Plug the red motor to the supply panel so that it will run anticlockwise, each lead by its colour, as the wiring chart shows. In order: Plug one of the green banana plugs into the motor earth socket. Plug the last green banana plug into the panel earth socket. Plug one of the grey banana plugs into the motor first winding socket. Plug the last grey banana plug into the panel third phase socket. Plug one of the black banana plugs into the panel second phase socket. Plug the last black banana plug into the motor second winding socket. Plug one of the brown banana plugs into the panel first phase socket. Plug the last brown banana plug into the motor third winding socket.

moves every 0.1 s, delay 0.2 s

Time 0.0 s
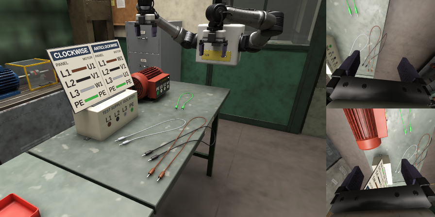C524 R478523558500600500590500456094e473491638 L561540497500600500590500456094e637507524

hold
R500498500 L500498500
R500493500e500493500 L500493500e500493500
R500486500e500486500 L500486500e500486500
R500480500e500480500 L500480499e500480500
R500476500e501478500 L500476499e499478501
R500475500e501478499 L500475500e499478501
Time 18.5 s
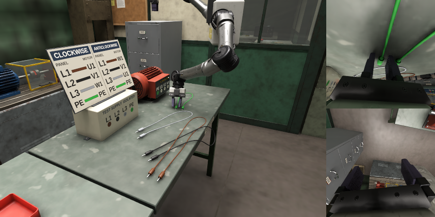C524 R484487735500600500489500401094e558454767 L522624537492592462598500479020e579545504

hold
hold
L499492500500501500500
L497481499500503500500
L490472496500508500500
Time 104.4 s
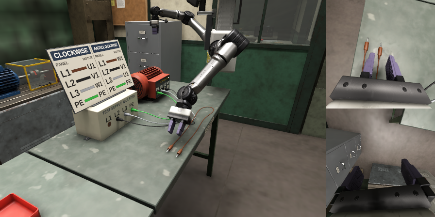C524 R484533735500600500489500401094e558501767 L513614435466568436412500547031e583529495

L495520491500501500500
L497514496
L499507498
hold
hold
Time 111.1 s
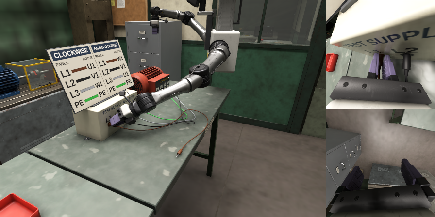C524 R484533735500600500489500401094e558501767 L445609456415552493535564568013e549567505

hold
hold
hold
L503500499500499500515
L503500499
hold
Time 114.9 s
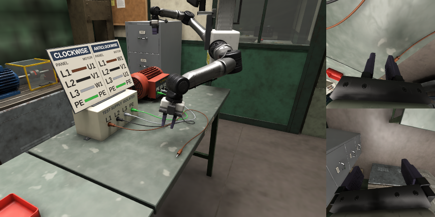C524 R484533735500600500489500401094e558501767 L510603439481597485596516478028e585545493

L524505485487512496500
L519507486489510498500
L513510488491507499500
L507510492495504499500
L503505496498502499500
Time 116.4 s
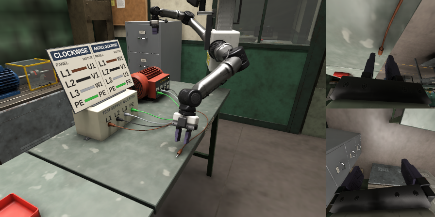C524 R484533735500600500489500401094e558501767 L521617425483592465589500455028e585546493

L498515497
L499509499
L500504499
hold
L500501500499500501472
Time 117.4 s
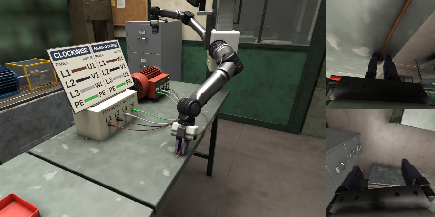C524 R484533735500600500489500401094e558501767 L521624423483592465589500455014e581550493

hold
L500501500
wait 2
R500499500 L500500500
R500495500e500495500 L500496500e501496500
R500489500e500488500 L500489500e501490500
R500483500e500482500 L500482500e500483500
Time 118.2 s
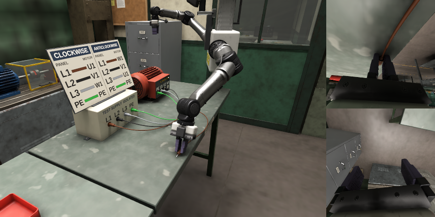C524 R484532735500600500489500401094e558500767 L520624423482592465589500455013e581549493

R500478500e500479500 L500478500e500479500
R500473500e500477499 L500474500e501476500
R500473500e500476498 L500473500e502476500
R500476500e500478499 L500476500e501478500
R500479500e500479500 L500478500e501479500
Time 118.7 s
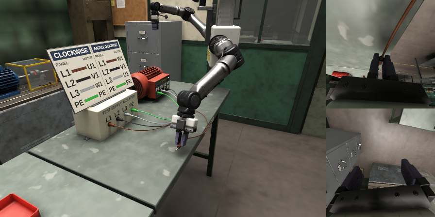C524 R484521735500600500489500401094e558489766 L520612423482592465589500455013e582538493

R500481500e500480500 L500480500e500480500
R500482500e500481500 L500482500e499481500
R500482500e500481500 L501482499e499481500
R500480500e500480500 L500480500e500480500
R500480500e500480500 L500480500e500480500
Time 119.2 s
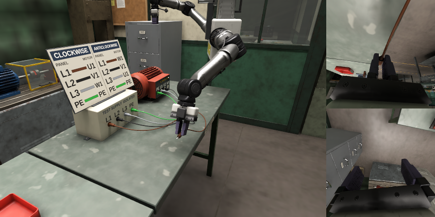C524 R484510735500600500489500401094e558478766 L520601423482592465589500455013e582527493

R500480500e500480500 L500480500e500480500
R500480500e500480500 L500480500e500481500
R500480500e500480500 L500480500e500480500
R500481500e500481500 L500481500e500480500
R500482500e500482501 L500483500e500482500
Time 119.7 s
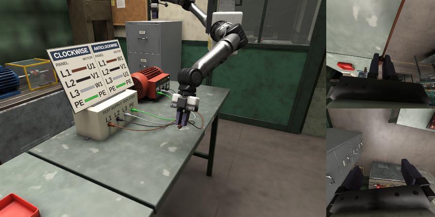C524 R484499735500600500489500401094e558467766 L520590423482592465589500455013e582517493

R500481500e500481500 L500481500e500481500
R500480500e500480500 L500480500e500480500
R500482500e500481501 L500482500e499481500
R500487500e500482502 L500486500e497483500
R500493500e500489501 L500493500e498489500
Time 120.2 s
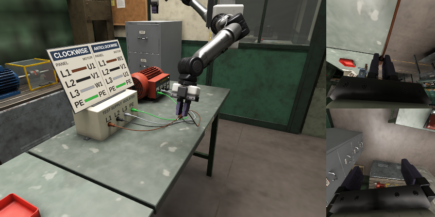C524 R484489735500600500489500401094e558457766 L520580423482592465589500455013e582507493

R500498500
hold
hold
hold
hold
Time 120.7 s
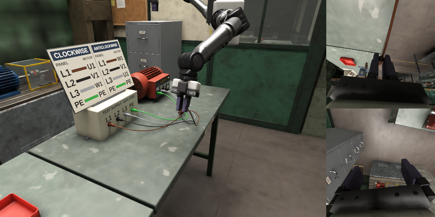C524 R484487735500600500489500401094e558455767 L520578423482592465589500455013e581504493

L500501510500503500500
L500503523500506501500
L502506537501510502500
L502508547502513502500
L502508553502515502500
L502509556502516502500e523486501
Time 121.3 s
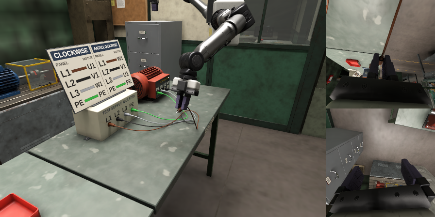C524 R484487735500600500489500401094e558455767 L521580434477592467584502446013e590497493

L502509558503516502500
L502509558503517501500
L502509558503517501500
L502509558503516502500
L503510558503516501500
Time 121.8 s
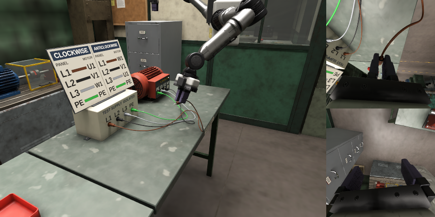C524 R484486735500600500489500401094e558454767 L521584464466592479565506424013e598490493

L502510558503516501500e504501500
L502509558503517501500e502503500
L502509558502517501500e500506499
L503509558502516501500
L502509558503516501500
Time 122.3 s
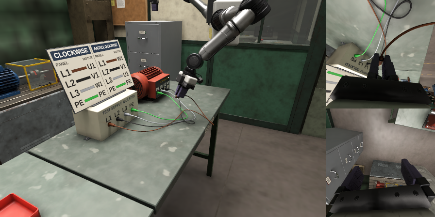C524 R484487735500600500489500401094e558454767 L523589495460591494539512409013e600491494

L503510558503516500500
L503509558503516500500
L503509558503516500500
L503509558503516500500
L504509557503516500500
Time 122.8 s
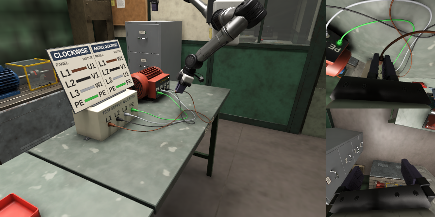C524 R484487735500600500489500401094e558454767 L524594526460591510511516402013e594496493

L504509557503516500500
L503510557503516500500
L503510558503516499500
L502511557503516499500
L500513556503515499500
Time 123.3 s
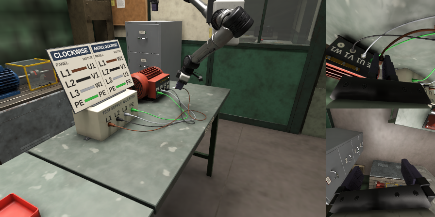C524 R484486735500600500489500401094e558454767 L526599556465590526482521404013e579508494

L498516554502513499500
L496517549502512499500e458531519
L494517537501508500500
L493515524501505500500
L496509512
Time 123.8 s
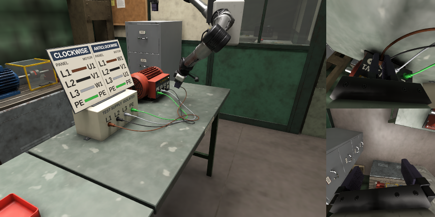C524 R484486735500600500489500401094e558454767 L525607584475589538459525412013e558524502

hold
L500500499
hold
hold
hold
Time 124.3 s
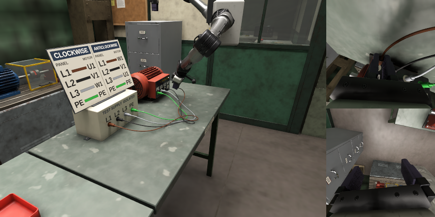C524 R484486735500600500489500401094e558454767 L523610589476589539457526414013e555527504

L496500502
L493500504
L490500505
L490499505
L491499504
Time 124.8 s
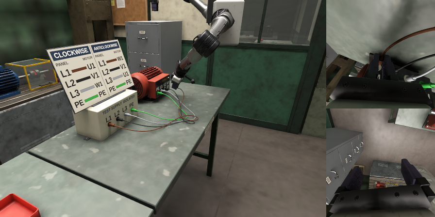C524 R484486735500600500489500401094e558454767 L521610590476589539457526414013e553528505

L493500503
L494500503
L495500503
L496500502
L496500502
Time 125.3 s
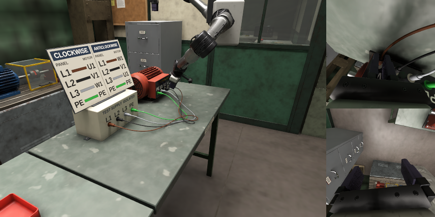C524 R484487735500600500489500401094e558454767 L517610592476589539457526414013e551528507

L495499502
L495499503
L494499503
L495499502500500501500
L494499503
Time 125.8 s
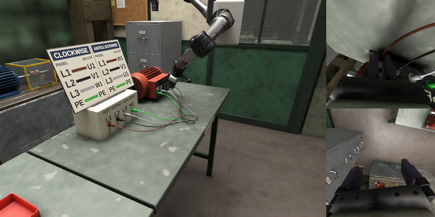C524 R484487735500600500489500401094e558454767 L516610592476589539457526414013e550529507

L490498505501500502500
L487498506
L485497507
L487497506501499503500
hold
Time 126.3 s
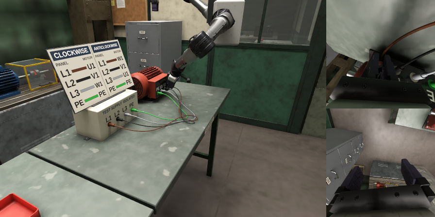C524 R485487734500600500489500401094e558454767 L514610593477589538457526414013e548529508

hold
L494499503501500501500
L497500501
L500500500500500501500
L501500499
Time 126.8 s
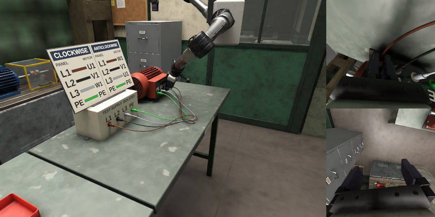C524 R485487735500600500489500401094e558454767 L514610593476589539457526414013e548529508

L502500499
hold
hold
L500500500
hold
hold
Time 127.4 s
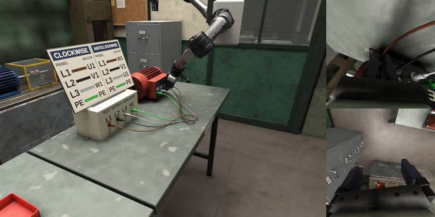C524 R484486735500600500489500401094e558454767 L514610593475589538457525413013e549529508

L501500499
L501500499500500500515
hold
hold
hold
hold
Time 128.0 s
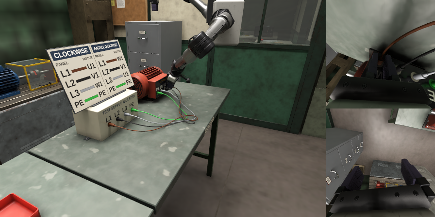C524 R484486735500600500489500401094e558454767 L514610593475589538457525413026e549529508

hold
L501497499
L502488496
L503477491
L504465487
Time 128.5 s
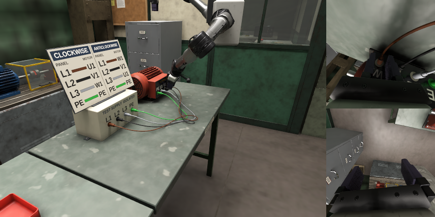C524 R484486735500600500489500401094e558454767 L515608593475589539457525413028e550528507

L503457487
L501454490
L499457493
L498465495
L498476497
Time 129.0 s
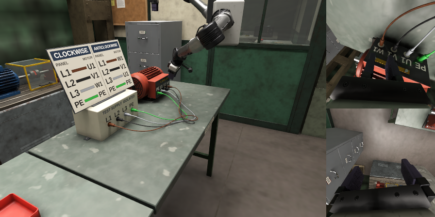C524 R484486735500600500489500401094e558454767 L516586587475589538457525413028e559516500

L499488499
hold
hold
hold
hold
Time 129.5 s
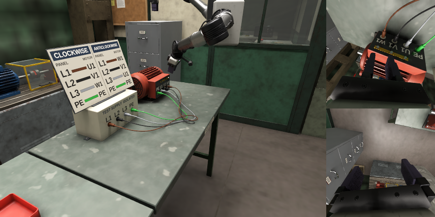C524 R484486735500600500489500401094e558454767 L515580586475589538457525413028e561513499

hold
hold
hold
hold
hold
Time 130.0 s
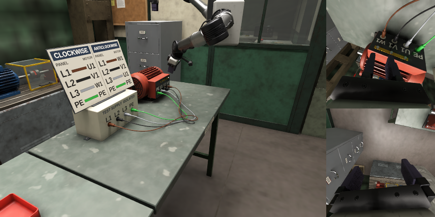C524 R484486735500600500489500401094e558454767 L515580586475589538457525413028e561513499

done
